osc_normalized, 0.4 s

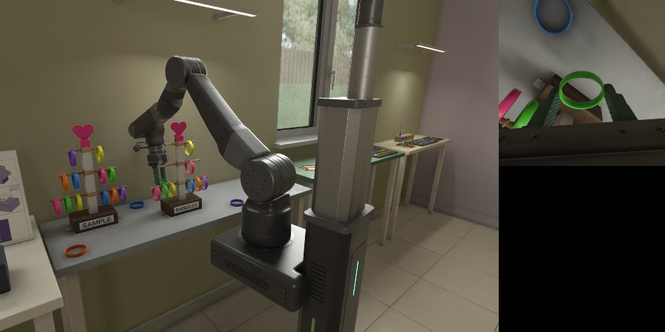R 666 -38 109, -12 -3 -99, 62 -79 -5, 60. Base. Camera -419 636 522, 63 -73 -27, -75 -66 3

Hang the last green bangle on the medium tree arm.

[0.039, -0.212, 0.275, 0.343, -0.213, 0.207, 0.00, 0.000, 0.000, 0.000]
